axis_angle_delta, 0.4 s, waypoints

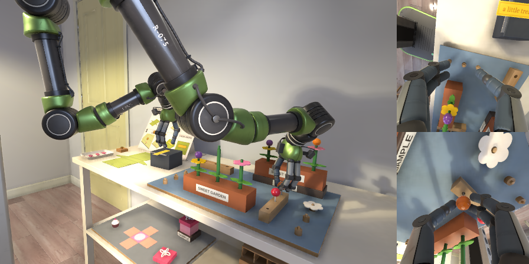R 598 -334 837, -15 9 -98, -51 -86 0, 21, tips 0 -20 146, 12 21 147, -12 15 147. L 448 79 925, -2 8 -100, 96 27 0, 47, tips 0 33 145, 12 -31 147, -12 -32 147. Camera -75 -640 1114, 68 71 -16, 72 -69 3

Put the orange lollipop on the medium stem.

right position: 0.0 -0.1 1.9; gripper: 0.4; thumb: 0.0 0.6 -0.2; index: 0.0 -0.4 -0.1; middle: 0.0 -0.2 -0.1
left position: 0.0 0.0 0.0; gripper: 4.7; thumb: 0.0 0.0 0.0; index: 0.0 0.0 0.0; middle: 0.0 0.0 0.0
